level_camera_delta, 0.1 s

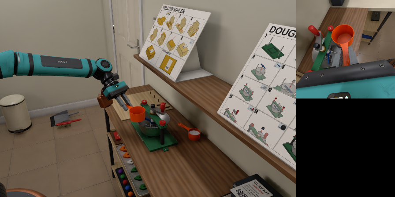R -109 534 976, 56 68 -48, -66 1 -75, 19. Base. Camera 722, -1 45 89, 100 2 0

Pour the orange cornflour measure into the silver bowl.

R526515437500502500481 B500500500
